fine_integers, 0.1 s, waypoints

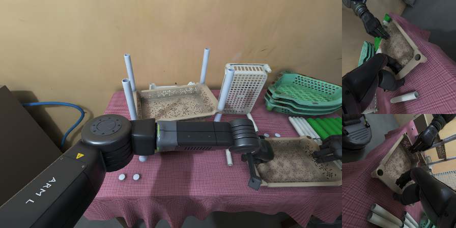R 465 -541 41, 34 1 -94, -2 100 1, 15, tips 14 30 125, 24 61 126, 6 60 125, -10 43 56, -22 41 51. L 461 -277 43, 34 0 -94, -1 100 0, 14, tips 15 -32 124, 24 -62 125, 6 -61 125, -10 -42 56, -22 -41 51. Base. Head 0 31. Camera 171 -4 514, 75 0 -66, 0 -100 0
46493,-54084,4131,-213,27911,158,1499,1444,3031,12490,2374,6064,12627,597,5996,12517,-1005,4311,5560,-2202,4141,5073,46118,-27688,4348,-184,27925,-11,1404,1506,-3209,12424,2399,-6161,12540,594,-6065,12470,-994,-4202,5616,-2170,-4147,5122,0,0,0,9,5493

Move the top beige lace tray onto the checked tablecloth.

46488,-54098,3927,-189,27880,29,2,1442,3331,12390,2374,5865,12527,596,5897,12417,-1018,4337,5550,-2168,4140,5066,46128,-27600,4170,-177,27925,66,40,1505,-3510,12324,2399,-5961,12440,595,-5966,12370,-1005,-4224,5588,-2109,-4061,5191,7,-8,-1,2,5564
